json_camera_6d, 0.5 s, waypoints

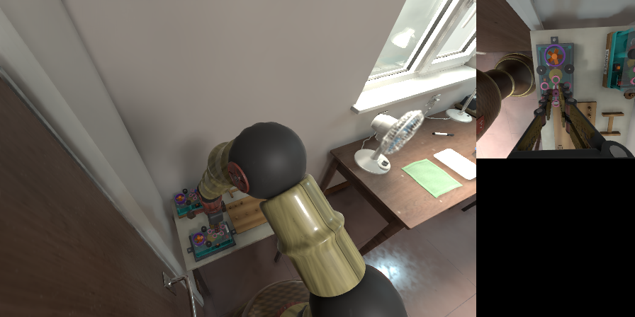R -93 291 881, 0 68 73, -39 -68 62, 13. Camera 977, 0 -67 -74
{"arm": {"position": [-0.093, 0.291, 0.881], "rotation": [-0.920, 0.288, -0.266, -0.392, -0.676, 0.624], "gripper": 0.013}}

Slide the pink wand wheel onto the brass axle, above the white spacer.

{"arm": {"position": [-0.093, 0.302, 0.893], "rotation": [-0.916, 0.294, -0.273, -0.401, -0.674, 0.620], "gripper": 0.000}}
